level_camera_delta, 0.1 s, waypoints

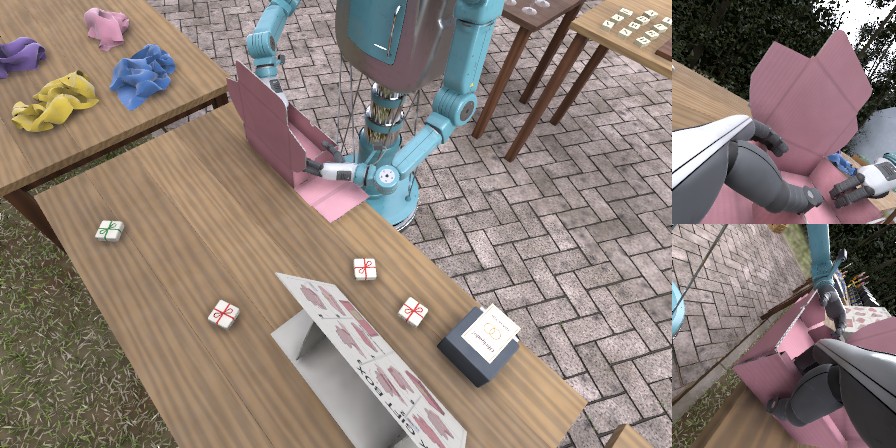R -162 856 948, -27 95 -13, 62 7 -78, 9, tips 16 35 124, 21 59 124, 4 58 124. L -26 816 781, -60 14 79, 80 11 59, 64, tips 29 -9 125, 22 -88 126, 10 -89 125. Base. Camera 1669, 4 83 55, 100 -4 0

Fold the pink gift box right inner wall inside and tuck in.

R501500498500500500491t501509497i500499500m500500499 L503515501502500498503t486502500i500501500m495501500 B500500500
